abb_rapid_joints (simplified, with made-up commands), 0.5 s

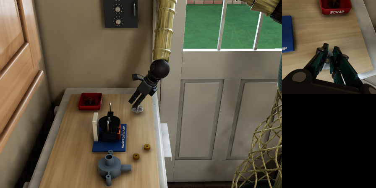R joints 115 42 25 113 -128 -53 -47, 711 -358 929, 37 -36 -85, -71 -70 -1, 16. Torso joints 802. Base. Camera 1138 869 1738, -30 -81 -51, -94 35 0
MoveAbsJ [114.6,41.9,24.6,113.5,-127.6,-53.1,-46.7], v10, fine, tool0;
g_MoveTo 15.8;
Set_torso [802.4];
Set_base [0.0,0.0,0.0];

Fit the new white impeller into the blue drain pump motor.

MoveAbsJ [121.1,38.4,27.3,111.6,-117.9,-51.5,-58.8], v300, fine, tool0;
g_MoveTo 9.0;
